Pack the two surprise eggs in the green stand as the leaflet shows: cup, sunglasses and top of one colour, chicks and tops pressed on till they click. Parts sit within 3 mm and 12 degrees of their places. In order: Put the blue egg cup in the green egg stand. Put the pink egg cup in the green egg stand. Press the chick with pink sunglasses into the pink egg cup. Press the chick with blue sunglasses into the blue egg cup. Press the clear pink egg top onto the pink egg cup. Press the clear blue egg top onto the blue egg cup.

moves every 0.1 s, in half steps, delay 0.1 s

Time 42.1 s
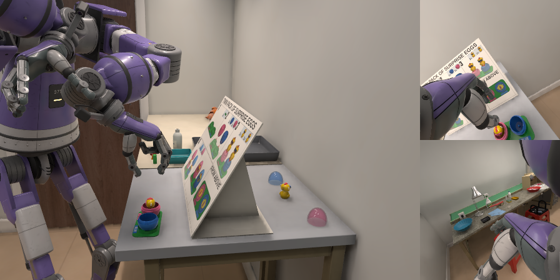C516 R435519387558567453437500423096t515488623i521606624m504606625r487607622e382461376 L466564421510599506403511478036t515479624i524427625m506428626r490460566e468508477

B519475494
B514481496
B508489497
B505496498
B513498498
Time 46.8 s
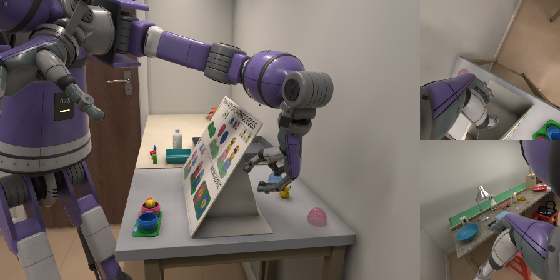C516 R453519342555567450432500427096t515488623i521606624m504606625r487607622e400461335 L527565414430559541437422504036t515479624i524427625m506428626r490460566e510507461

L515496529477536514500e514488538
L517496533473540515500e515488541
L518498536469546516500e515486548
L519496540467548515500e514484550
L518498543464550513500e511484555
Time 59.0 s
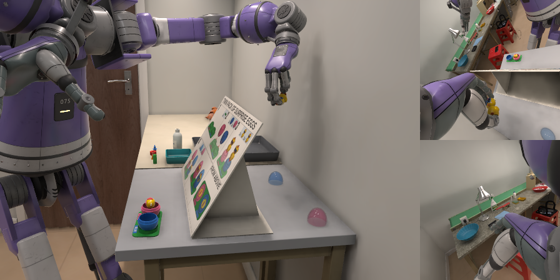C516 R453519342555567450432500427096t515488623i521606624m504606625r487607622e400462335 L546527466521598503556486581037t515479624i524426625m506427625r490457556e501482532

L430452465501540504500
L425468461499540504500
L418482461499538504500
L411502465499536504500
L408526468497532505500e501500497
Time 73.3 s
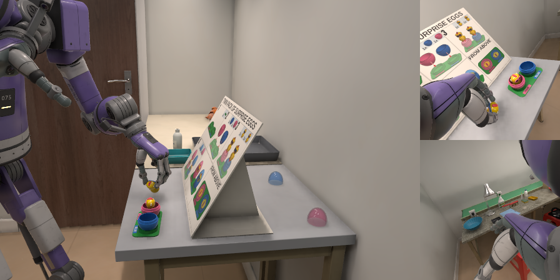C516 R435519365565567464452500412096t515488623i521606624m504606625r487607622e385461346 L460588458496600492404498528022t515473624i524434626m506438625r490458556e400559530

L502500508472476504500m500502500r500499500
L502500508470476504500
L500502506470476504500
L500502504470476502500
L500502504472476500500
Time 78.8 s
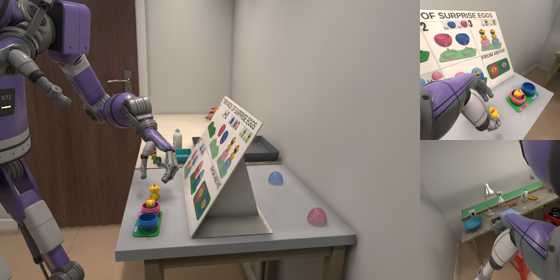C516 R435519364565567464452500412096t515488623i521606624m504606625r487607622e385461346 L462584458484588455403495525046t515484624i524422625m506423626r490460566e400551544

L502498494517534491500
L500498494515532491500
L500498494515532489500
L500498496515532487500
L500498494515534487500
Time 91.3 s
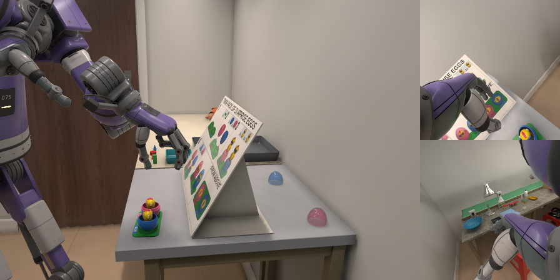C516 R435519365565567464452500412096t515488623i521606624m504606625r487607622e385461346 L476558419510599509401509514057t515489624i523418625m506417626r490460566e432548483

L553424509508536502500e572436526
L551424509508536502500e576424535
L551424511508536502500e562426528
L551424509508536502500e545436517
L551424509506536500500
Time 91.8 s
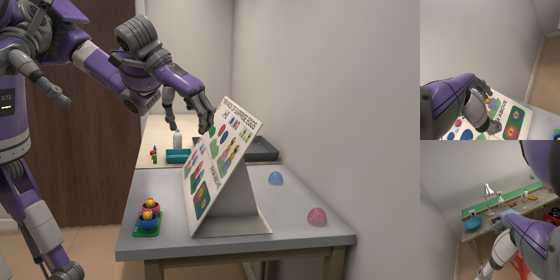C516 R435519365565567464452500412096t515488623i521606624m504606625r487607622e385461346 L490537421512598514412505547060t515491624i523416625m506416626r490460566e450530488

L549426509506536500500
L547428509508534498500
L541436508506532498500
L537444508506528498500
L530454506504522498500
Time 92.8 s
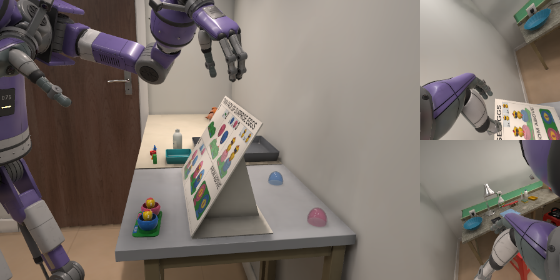C516 R435519365565567464452500412096t515488623i521606624m504606625r487607622e385461346 L507510424520597516441500580060t515491624i523416625m506416626r490460566e460509489

hold
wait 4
B504501497
B513505490
L502502500 B527510480
B541515471
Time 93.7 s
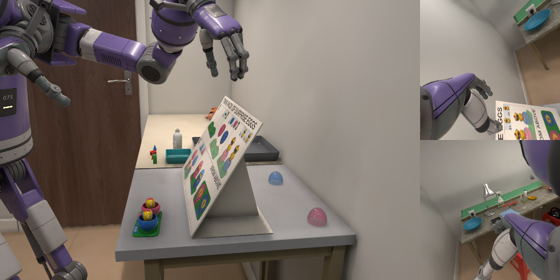C516 R436519363565567463450501413096t515488623i521606624m504606625r487607622e386461345 L509510422521597515442500581060t515491624i523416625m506416626r490460566e462509488

B551519464
B555520461
B556520459
B552518462
B543515468
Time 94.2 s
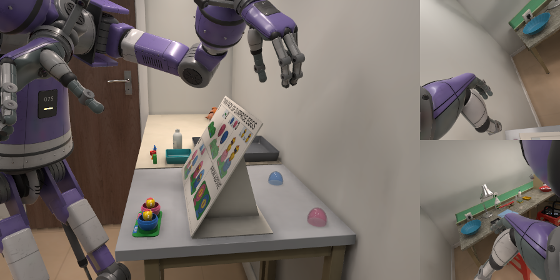C516 R452519351559567455439500421096t515488623i521606624m504606625r487607622e398461341 L533511400523597512454500589060t515491624i523416625m506416626r490460566e492509473

B531511477
B517506488
hold
hold
hold
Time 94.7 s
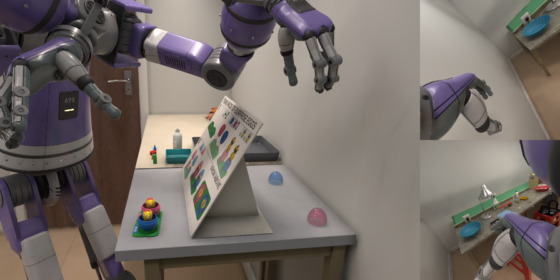C516 R458519345556567451434500425096t515488623i521606624m504606625r487607622e405461338 L541511389523597511459499591060t515491624i523416625m506416626r490460566e508509462

hold
hold
hold
hold
hold
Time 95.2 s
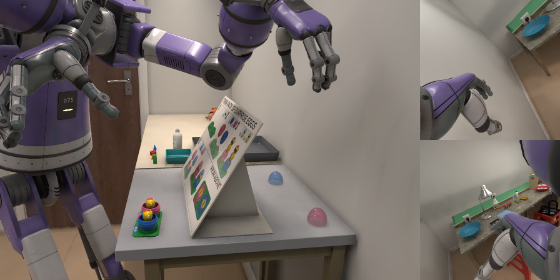C516 R457519346556567451434500424096t515488623i521606624m504606625r487607622e404461338 L541511389523597511459500591060t515491624i523416625m506416626r490460566e508509463

hold
L499504496502506499500
L493512491506514498500e504492505
L488520487510524497500e507486510
L486530485513534496500e511482516
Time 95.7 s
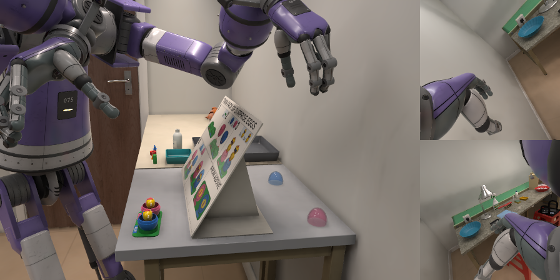C516 R457519346556567451434500425096t515488623i521606624m504606625r487607622e404461338 L540512388525596512465497594060t515491624i523416625m506416626r490460566e508508463

L484540486516542498500e512480520
L485550490516546500500e515476523
L484560496518548503500e514472527
L490572507517550508500e516470533
L497572518513544511500e513470538
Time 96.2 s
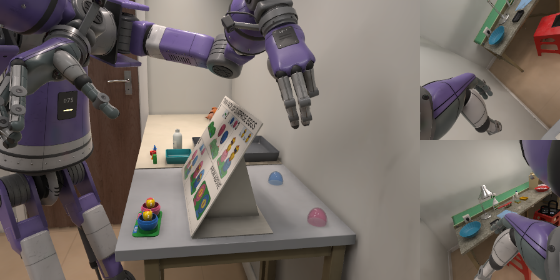C516 R457519346556567451434500424096t515488623i521606624m504606625r487607622e404462338 L536523385531594515500484599060t515491624i523416625m506416626r490460566e511502468

L507578531508540514500e514468542
L516572541504532515500e512466544
L529568550500524516500e511468545
L539562558494514516500e509470547
L548552561491504513500e505472548
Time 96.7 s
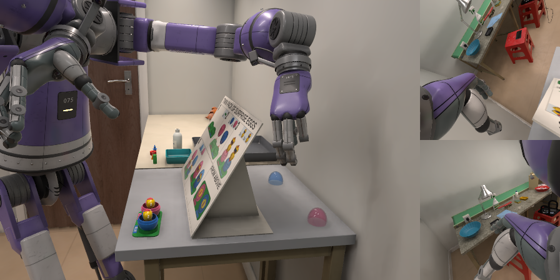C516 R457519346556567451434500424096t515488623i521606624m504606625r487607622e404461338 L539544395524596512535480591060t515491624i523416625m506416626r490460566e515494478

L558544565488498508500e505474546
L565536567487492504500e502478545
L564528565488488501500e501482539
L563520561489486499500e499484534
L555516555491486496500e499488527
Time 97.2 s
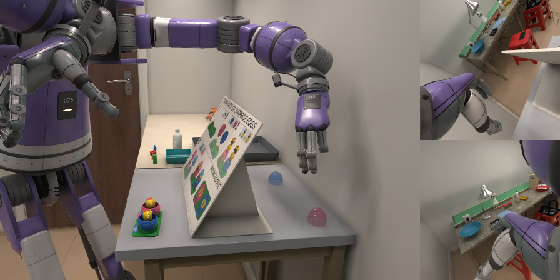C516 R457519346556567451434500424096t515488623i521606624m504606625r487607622e404461338 L553554410519598503532491594060t515491624i523416625m506416626r490460566e516487490

L543510544495488495500e498486521
L532508533497490497500e498492515
L517506518e498500509
L506500507499498498500e499498504
L501500502
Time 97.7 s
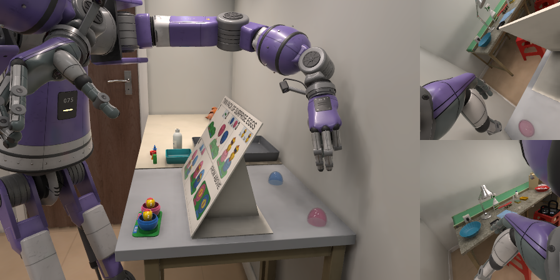C516 R457519346556567451434500424096t515488623i521606624m504606625r487607622e404461338 L564556421521598500523495597060t515491624i523416625m506416626r490460566e516485495

hold
hold
hold
hold
L498498499
hold
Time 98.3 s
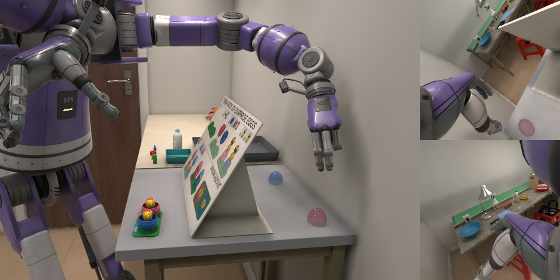C516 R457519346556567451434500424096t515488623i521606624m504606625r487607622e404461338 L564556421522598500523495597060t515491624i523416625m506416626r490460566e515485495

hold
L501504502
L505528509500496500500
L507556517499494498500
L511580524499490496500
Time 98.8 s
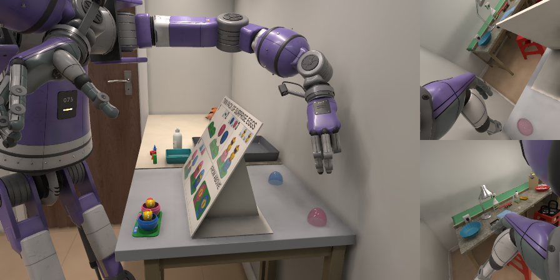C516 R457519346556567451434500424096t515488623i521606624m504606625r487607622e404461338 L564558421522598500522495597060t515491624i523416625m506416626r490460566e515486496

L514590527498488494500e499544504
L511588526499490496500e498544501
L508574521499492496500e496542499
L506560513e495538495
L505548509499496498500e496532493
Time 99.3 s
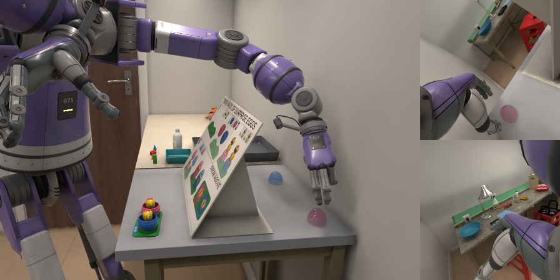C516 R457519346556567451434500424096t515488623i521606624m504606625r487607622e404462338 L567581428525597502512495599060t515491624i523416625m506416626r490460566e515498496

L501532504e496522495
Le498506499
hold
hold
hold
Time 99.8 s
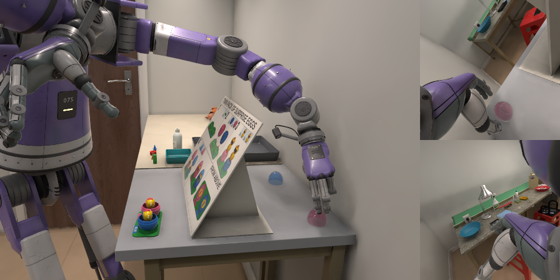C516 R457519346556567451434500425096t515488623i521606624m504606625r487607622e404461338 L568586429525597502511495599060t515491624i523416625m506416626r490460566e514502495

hold
L501522502
L501546502
L498552501
L500538500
L500522500
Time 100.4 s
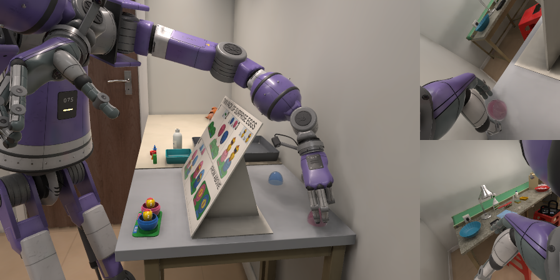C516 R457519346556567451434500424096t515488623i521606624m504606625r487607622e404461338 L568594429525597502511495599060t515491624i523416625m506416626r490460566e513508493

L500508500
hold
Lt500496500i500503500m500503500
Lt500490500i500509500m500509500
Lt500487500i500512500m500512500
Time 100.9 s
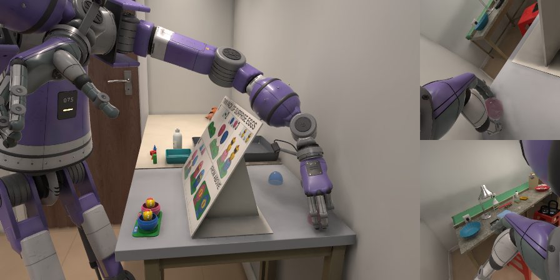C516 R457519346556567451434500424096t515488623i521606624m504606625r487607622e404461338 L568597429525597502511495599059t515490624i523417625m506416626r490460566e512510491

Lt500489500i500512500m500512500
Lt500500499i501500500m500501500
Lt500495499i500501500m500500499r500500499
Lt501489498i499503499m500502498r500500497
Lt501487498i499506499m500505498
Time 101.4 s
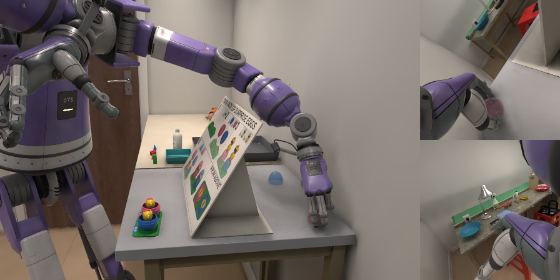C516 R457519346556567451434500425096t515488623i521606624m504606625r487607622e404461338 L568596429525597502511495599042t515482624i524425625m506425625r490460565e512510492

Lr500500497
Lt501487498i499509499m500508499r500500497
hold
Lr500500497
Lt501488498i499507499m500505498r500499497
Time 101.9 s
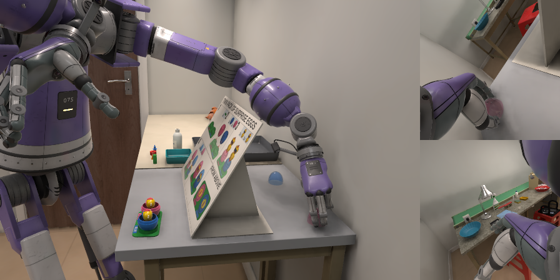C516 R457519346556567451434500425096t515488623i521606624m504606625r487607622e404461338 L568596429525597502511495599039t515481624i523426625m506427625r490460561e512510492

L500496500t501490499i500505499m500504499
L498470507r500499498
L496440516501502498500r500499498e513442538
L492412523501504498500t501489498i499506499e512420551
L488400524502504499500t501488498i499507499m500505498r500499499
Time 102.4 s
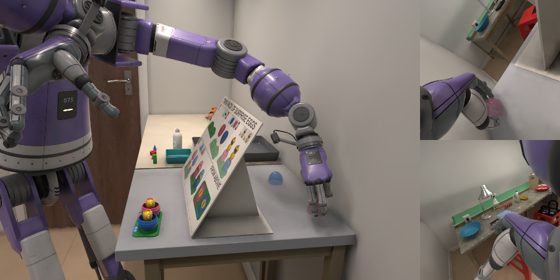C516 R457519346556567451434500424096t515488623i521606624m504606625r487607622e404461338 L567588431527596502512495599040t515481625i524426625m506427625r490458557e514504496

L489390520504502499500t502486497m500506498r500499499
L489388513504502499500i499508499
L489388505502502499500e492426531
L489386497e491436526
L490388486500500500500e491454519
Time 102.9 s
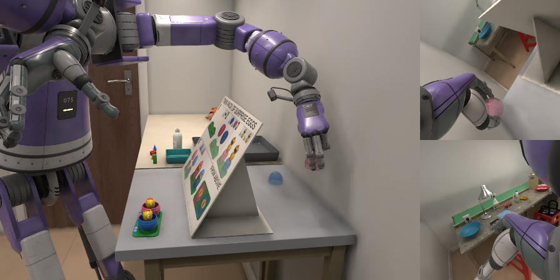C516 R457519346556567451434500425096t515488623i521606624m504606625r487607622e404461338 L564559435528596503514493599039t516480624i524426626m506427625r490457556e513484508

L490388480499500498500e491458513
L490386478t500488498i499507499m500505499e490452507
L481388478498502499500t500491499i499506499m500504499e490450503
L466396483498506501500
L445406490497512503500
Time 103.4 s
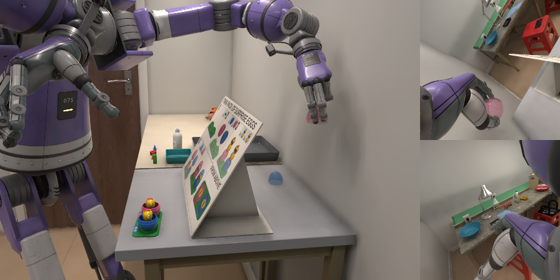C516 R457519346556567451434500425096t515488623i521606624m504606625r487607622e404461338 L560530430530595501515494599040t515481624i524426626m506427625r490457556e511471512

L423428501495520504500t501489498
L405452510495524505500t501488498i499507499m500505499
L394472515495528505500t501486497e477502552
L388488517496532507500t501486497i499508498m500506498e479510550
L390506514496534507500e483518542
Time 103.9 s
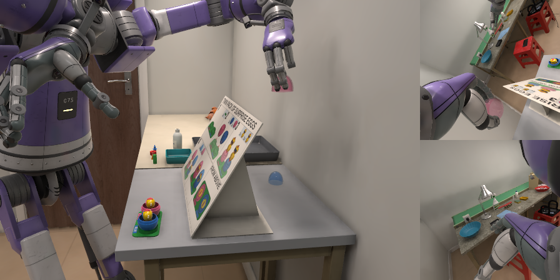C516 R457519346556567451434500424096t515488623i521606624m504606625r487607622e404461338 L537515431527596492534499594039t515480624i523426626m506427625r490457556e506467522

L391524512496536507500e486520533
L400542507497536505500
L404560504499536502500
L413574500498536501500
L420580497498536499500
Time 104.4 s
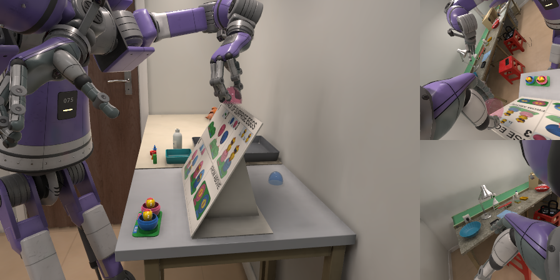C516 R457519346556567451434500424096t515488623i521606624m504606625r487607622e404461338 L510525433520596482562502578039t515481624i523426625m506427625r490457556e503472530

L424584496498536499500t501488498i500507499m500504499e513518486
L422586497498534499500t501490498i500506499
L426582496498532499500
L424584496498534499500t501488498i499507499
L424584496497536497500t501486498m500505499e524524454
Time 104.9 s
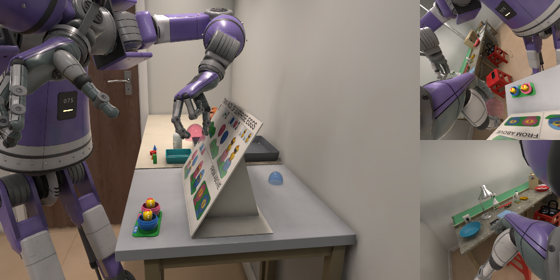C516 R457519346556567451434500425096t515488623i521606624m504606625r487607622e404462338 L489547432515596475583502555040t515481624i524426625m506427625r490457556e506478526

L424582496497534497500t501485498i499508499
L429580497498532499500e521542450
L432578501498530499500m500506498e518550451
L438572503497526497500e515548456
L450564506496520495500e508550469
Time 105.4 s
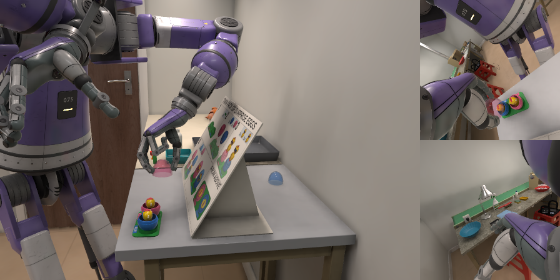C516 R457519346556567451434500425096t515488623i521606624m504606625r487607622e404461338 L470568431509595469596500528039t515480624i524426625m507427625r490457556e512488513

L464552512498508492500e501542487
L477542515498500492500e495534504
L489524511e496520507
Lt501488498i499507499m500505499e497508505
Lt501491499i499506499m500503500
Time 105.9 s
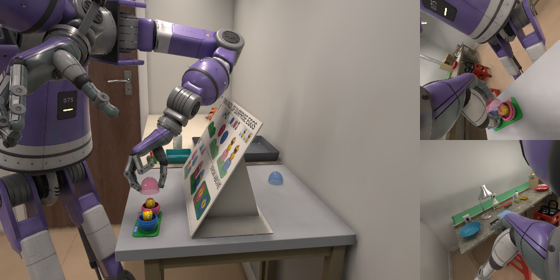C516 R457519346556567451434500425096t515488623i521606624m504606625r487607622e404461338 L463579434512594467597496523039t515480624i524426625m507427625r490457556e512497509

hold
Lt501491498
Lt501490498
L501512502495500497500
L499534504486500496500
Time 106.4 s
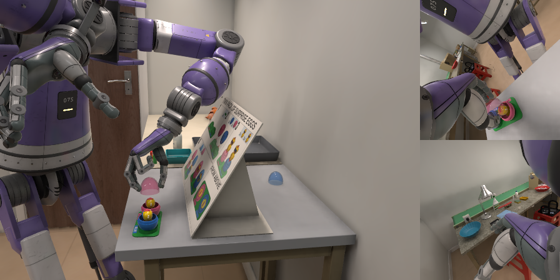C516 R457519346556567451434500425096t515488623i521606624m504606625r487607622e404461338 L463579433512593467597496523040t515481624i524426625m507426626r490457556e512498510

L497542505484500496500
L499534502m500504499
L500522500
L499514498
L501508496502500499500
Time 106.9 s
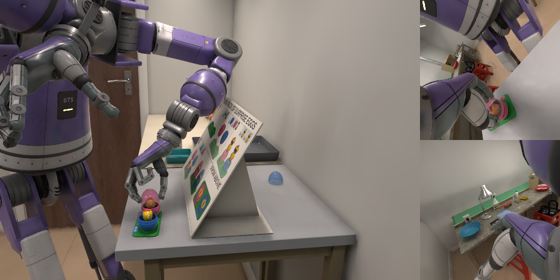C516 R457519346556567451434500424096t515488623i521606624m504606625r487607622e404461338 L463587434514590459597496523040t515481624i524426625m507427626r490457556e511503512

L502504493504500501500
L502502493511500501500
L502502493518500503500
L502502493520500505500
L500504494520498505500
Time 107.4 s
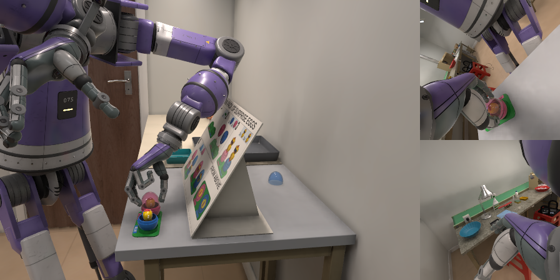C516 R457519346556567451434500425096t515488623i521606624m504606625r487607622e404461338 L463588433513593466597495523040t515481624i524426625m507427626r490457556e512503506

L499504496516498504500
hold
L501502502502500501500
Lt501488498i499507499m500505499
Lt501490499i499506499m500504499
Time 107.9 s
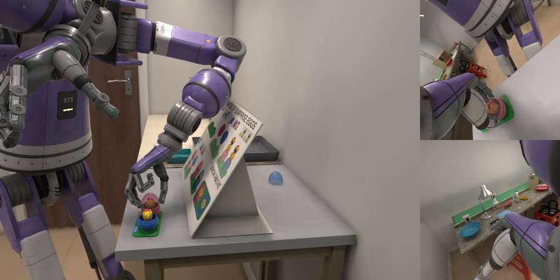C516 R457519346556567451434500424096t515488623i521606624m504606625r487607622e404461338 L463589432510597477597495523040t515481624i524426625m507427626r490457556e513502501

hold
hold
L500504500
L500506500
L500506500
